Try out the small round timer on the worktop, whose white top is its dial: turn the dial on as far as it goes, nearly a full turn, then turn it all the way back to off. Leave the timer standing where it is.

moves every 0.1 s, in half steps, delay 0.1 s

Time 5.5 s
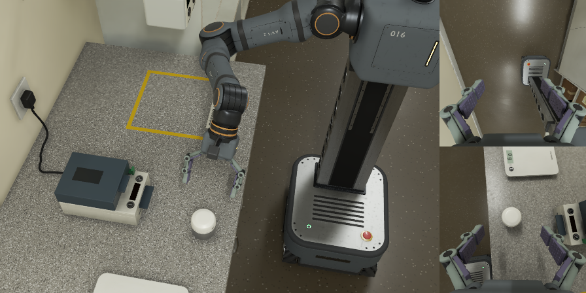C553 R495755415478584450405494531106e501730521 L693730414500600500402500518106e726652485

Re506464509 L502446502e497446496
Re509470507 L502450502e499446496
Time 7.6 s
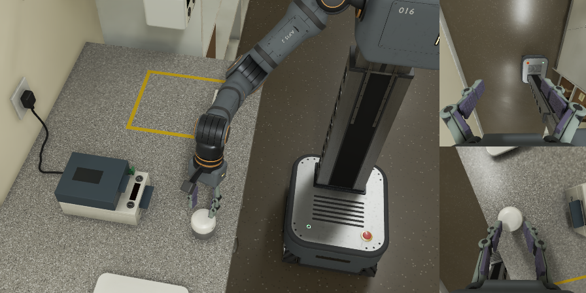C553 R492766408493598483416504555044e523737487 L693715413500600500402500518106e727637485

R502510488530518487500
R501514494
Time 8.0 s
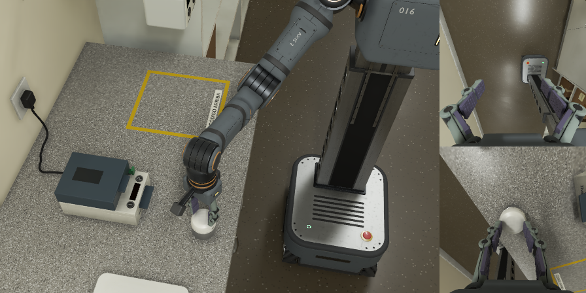C553 R492769405500600500422501562044e527731476 L693715413500600500402500518106e727637485

R501526504
R501528504
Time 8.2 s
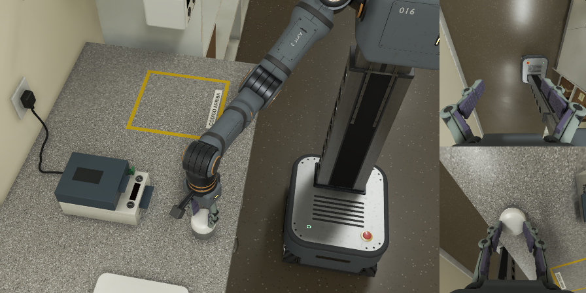C553 R492770405500600500422500563045e527731476 L694715414500600500402500518106e727636485

hold
R500526502502500498496
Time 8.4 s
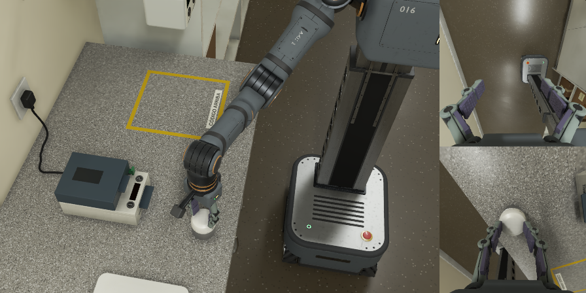C553 R492770405499600499422500563046e528731476 L694715414500600500402500518106e727636485

hold
hold
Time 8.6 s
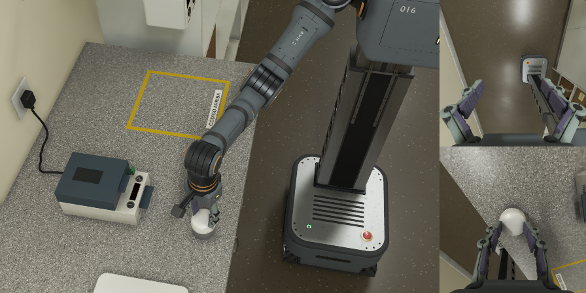C553 R492770405499600499422500563046e528731476 L694715414500600500402500518106e727636485

hold
hold
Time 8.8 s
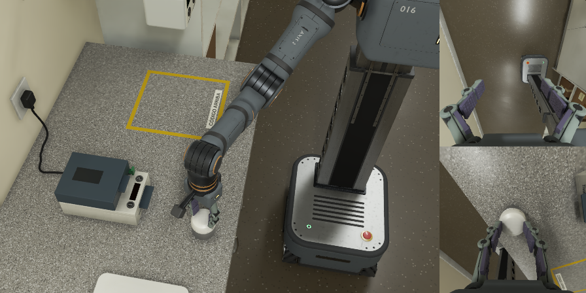C553 R492770405499600499422500563045e528731476 L694715414500600500402500518106e727636484

hold
R500530502502516498500
R500532502502536498500
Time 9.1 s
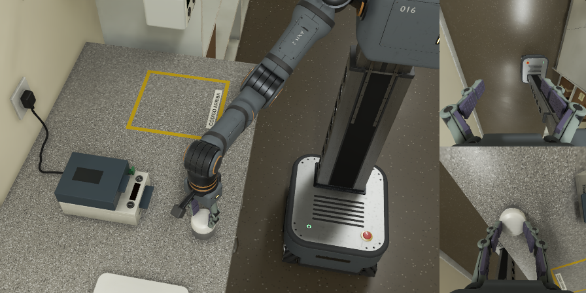C553 R492770405499600499422500563045e528731476 L694715414500600500402500518106e727636484

R500534502502572498500
R500534502501604496500
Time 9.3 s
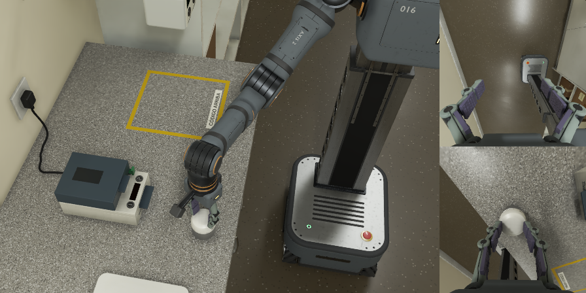C553 R492770405499600499426500568046e528731476 L694715414500600500402500518106e727636484

R501534504501626496500
R501532504499638496500
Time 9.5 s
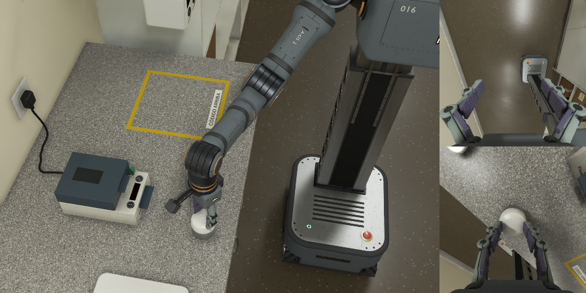C553 R492770405499600499452500588046e528731475 L694715414500600500402500518106e727636484

R501532504499642496500
R500532502502642498500
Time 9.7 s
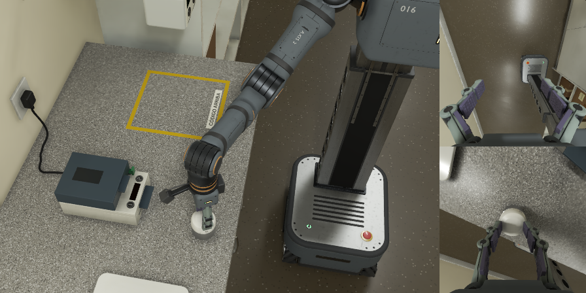C553 R492770405499600499478500598046e528731476 L694715414500600500402500518106e727636484

R500532502501642496500
R500532502501644496500
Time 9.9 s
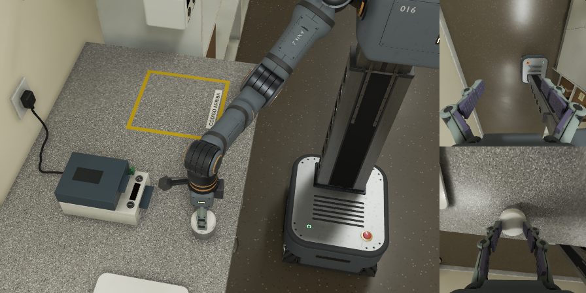C553 R492770405499600499517501599046e528731476 L694715414500600500402500518106e727636484

R500532502501644496500
R500532502501644496500
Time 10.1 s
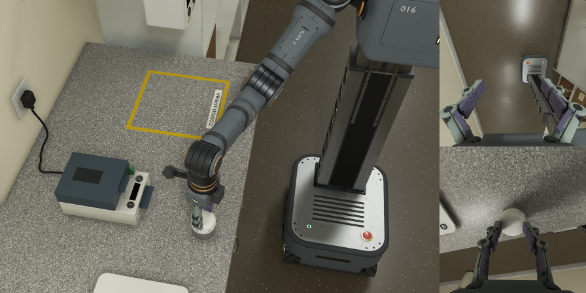C553 R492770405499600499561502579046e528731476 L694715414500600500402500518106e727636484

R500532502501644496500
R500532502501644496500
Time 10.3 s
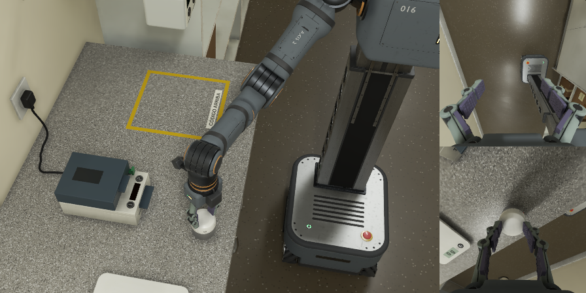C553 R492770405499600499587502550046e528731476 L694715414500600500402500518106e727636484

R500532502501644496500
R501532504501642496500
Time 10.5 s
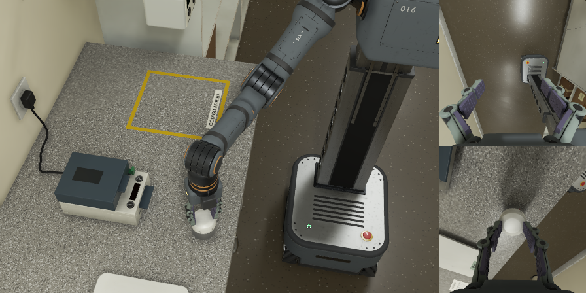C553 R492770405498600499597502523046e528731476 L694715414500600500402500518106e727636484

R501532504501642496500
R501532504501642496500
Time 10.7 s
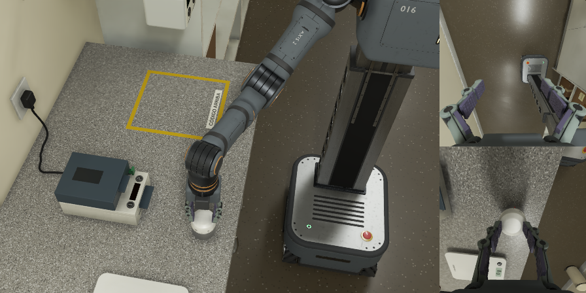C553 R492770405498600499599502484046e528731476 L694715414500600500402500518106e727636484

R501532504501644496500
R501532504499644496500
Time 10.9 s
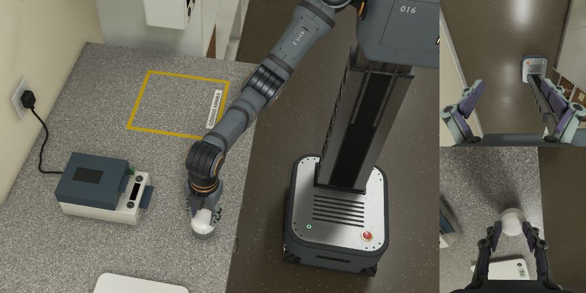C553 R492770405498600500580501440046e528731475 L694715414500600500402500518106e727636484

R501532504499644496500
R501532504499644496500
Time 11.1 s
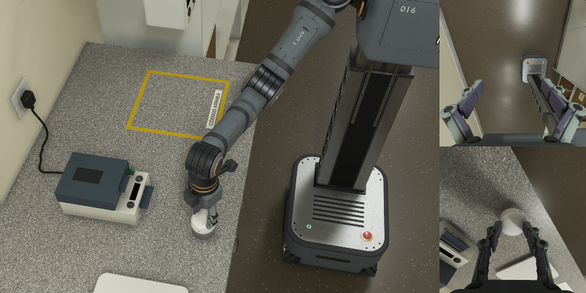C553 R492770405498600500551501414046e528731475 L694715414500600500402500518106e727636484

R501532504499644496500
R503532504499644496500
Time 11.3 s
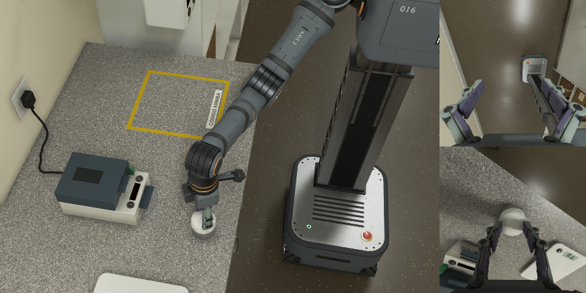C553 R492770405498600500515500401046e528731475 L694715414500600500402500518106e727636484

R503532504499644496500
R502532502499642496500
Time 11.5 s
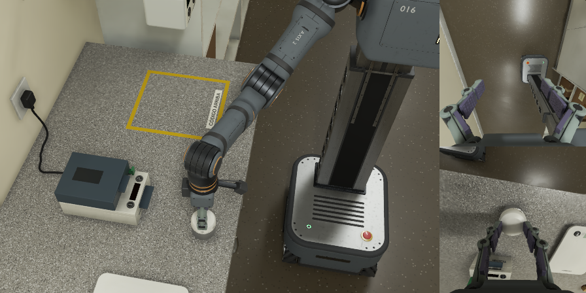C553 R492770405499600500476499403046e528731475 L694715414500600500402500518106e727636484

R502532502499642496500
R500532502501642496500
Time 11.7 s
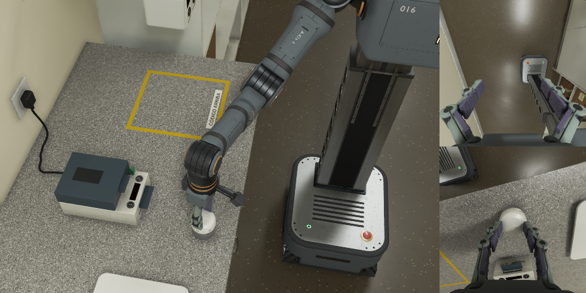C553 R492770405499600499441499419046e528731476 L694715414500600500402500518106e727636484

R500532502502644498500
R500532502502640498500
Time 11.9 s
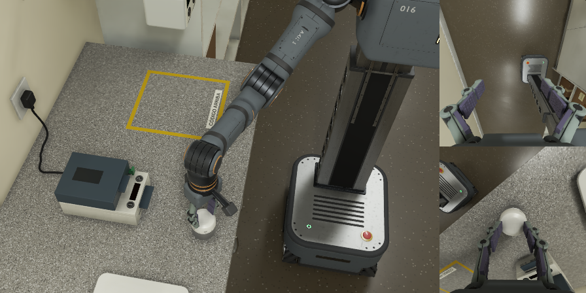C553 R492770405499600499415499448046e528731476 L694715414500600500402500518106e727636484

R500532502502624498500
R500532502501600496500
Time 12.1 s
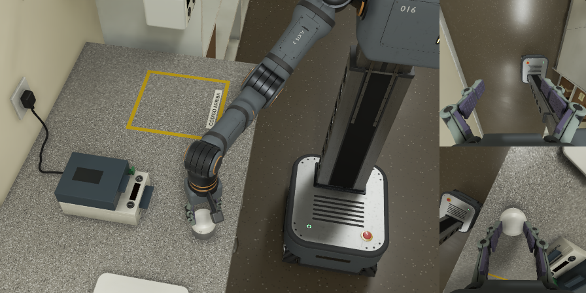C553 R492770405499600499403499474046e528731475 L694715414500600500402500518106e727636484

R500532502501566496500
hold
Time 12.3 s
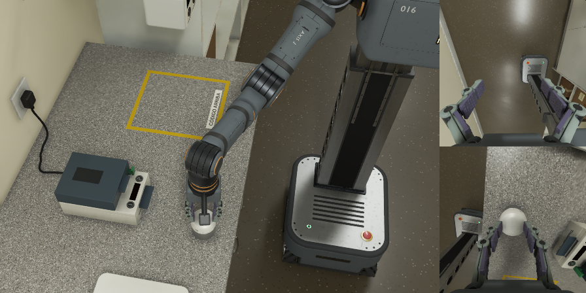C553 R492770405498600500400499509046e528731475 L694715414500600500402500518106e727636484

hold
hold
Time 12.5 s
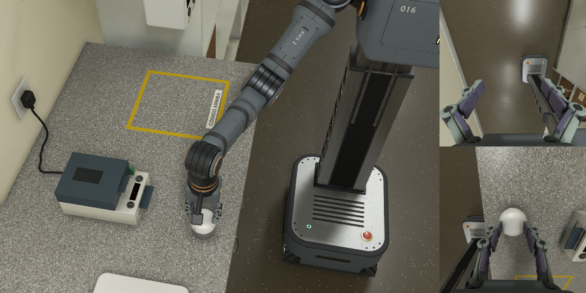C553 R492770405499600500402499518046e528731475 L694715414500600500402500518106e727636484

hold
hold
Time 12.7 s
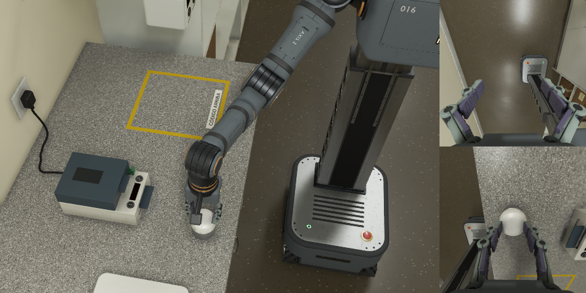C553 R492770405499600500402499519046e528731475 L694715414500600500402500518106e727636484

R500510502501502496510
R500490502501494496504
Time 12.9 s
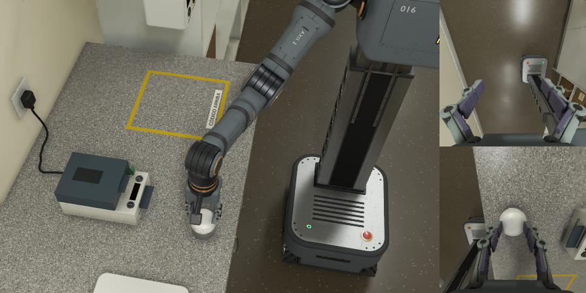C553 R492770405499600500402499519045e528731475 L694715414500600500402500518106e727636484

R500486502501462496500
R498488502500424498500
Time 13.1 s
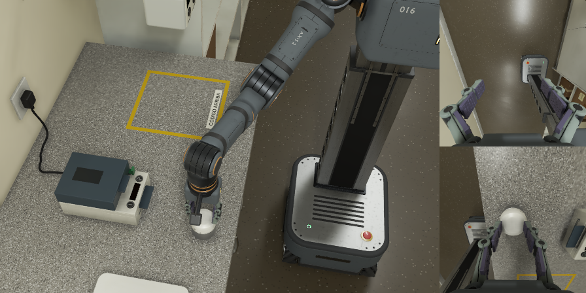C553 R492770405500600501401500514051e528731475 L693715413500600500402500518106e727636485

R499488506498392500500
R501490508498382500500
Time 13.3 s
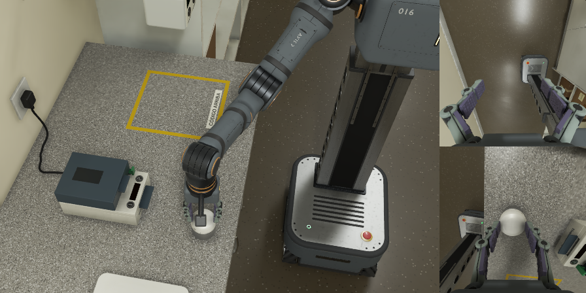C553 R491769405500600500401500487051e527731476 L693715413500600500402500518106e727636485

R503494506500410500500
hold
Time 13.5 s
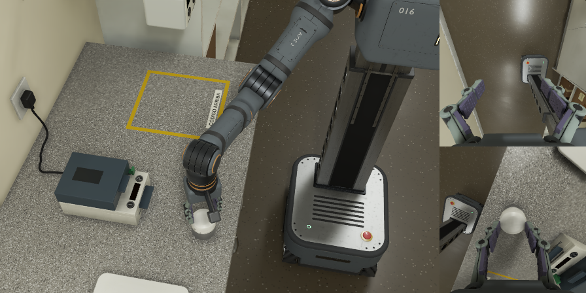C553 R492768405500600500409500458051e527731476 L694715414500600500402500518106e727637485

hold
hold
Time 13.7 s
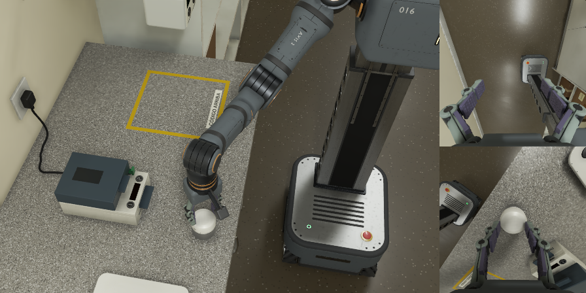C553 R492768405500600500413500451051e527731476 L693715414500600500402500518106e727636485

R500500502
hold
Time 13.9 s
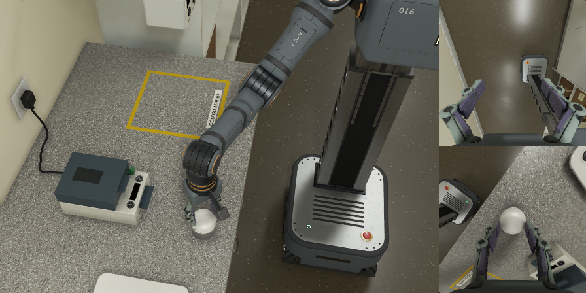C553 R492768405500600501413500450051e527731476 L693715413500600500402500518106e727636485

R501502504500500500493
R501508504
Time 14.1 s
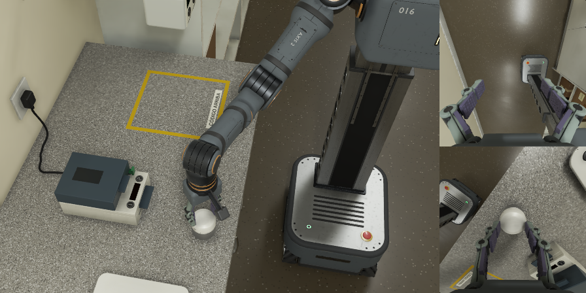C553 R492768405500600500413500450051e527731476 L693715414500600500402500518106e727636485

R500520502
R500534502
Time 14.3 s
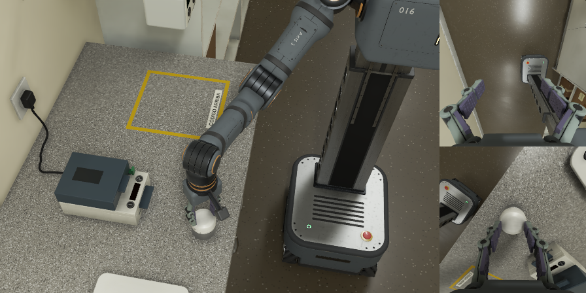C553 R492769405500600501413500450044e527731476 L693715414500600500402500518106e727636485

R502534502498516500500
R502534502500544500497
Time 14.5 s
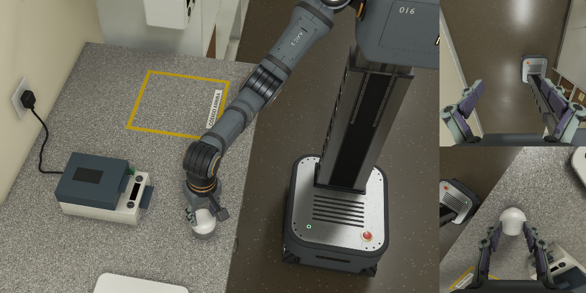C553 R492770405499600500413499451046e528731476 L694715414500600500402500518106e727636485

R500534502500566498500
R500534502502574498500
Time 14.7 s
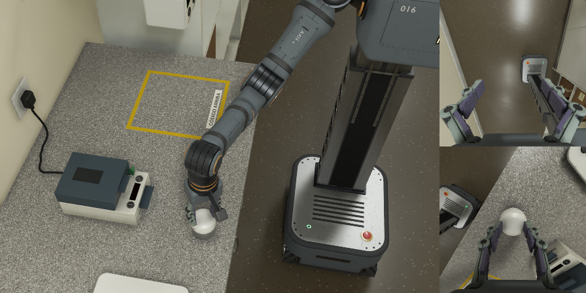C553 R492770405499600499408498461045e528731476 L694715414500600500402500518106e727636485

R500534502501566496500
R500534502503554495500
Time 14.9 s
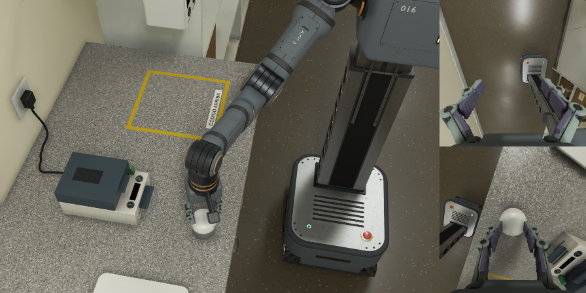C553 R492770405498600499401498485046e528732476 L694715414500600500402500518106e727636484

R500532502503538495500
hold
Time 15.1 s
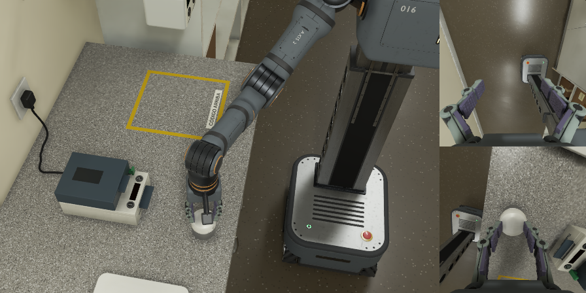C553 R492770405499600499400499496046e528731476 L694715414500600500402500518106e727636484

hold
hold
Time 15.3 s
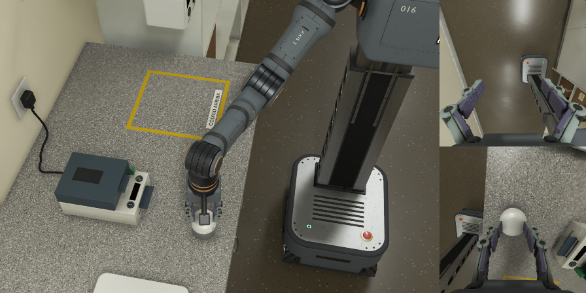C553 R492770405499600499400499500046e528731475 L694715414500600500402500518106e727636484

hold
hold
R499532504502476498500
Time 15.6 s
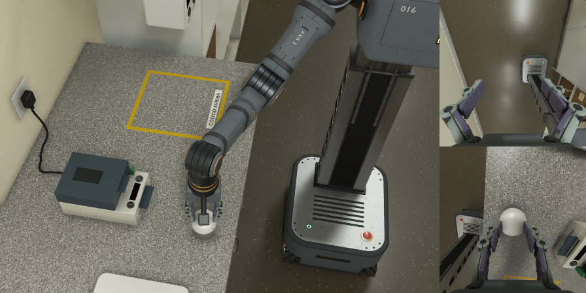C553 R492770405499600499400499500046e528731475 L694715414500600500402500518106e727636484

R499532504502446498500
R498532502502408498500
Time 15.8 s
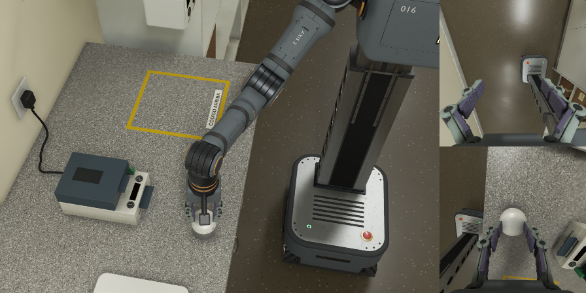C553 R492770405499600499400499490046e528731476 L694715414500600500402500518106e727636484

R498532502504382497500
R498532502504366497500
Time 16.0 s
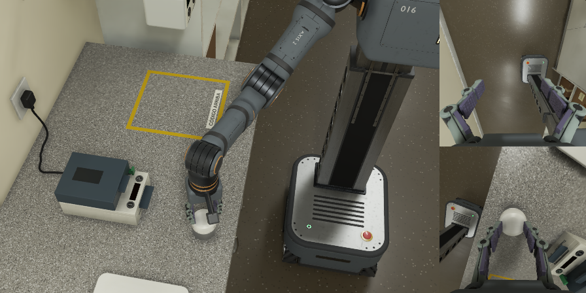C553 R492770405499600499408498462046e528731476 L694715414500600500402500518106e727636484

R498532502504358497500
R498532502504356497500
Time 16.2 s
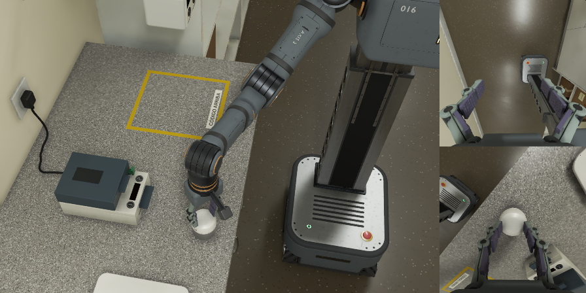C553 R492770405499600499428499430046e528731476 L694715414500600500402500518106e727636484

R498532502504354497500
R498532502504354499500
